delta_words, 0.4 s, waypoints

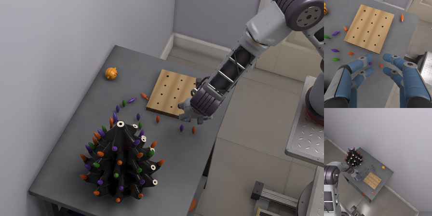R 169 1437 1085, -6 88 47, 100 2 9, 24, tips 18 -20 147, 18 20 147, -18 20 146, -18 -20 146. Camera 1545, 4 79 61, 100 -4 0

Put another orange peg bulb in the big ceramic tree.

R right 6 down 67 away 5 tipaway 2 ccw 4 tipright 1 open 1t500501500i500499500m500499500r500499500
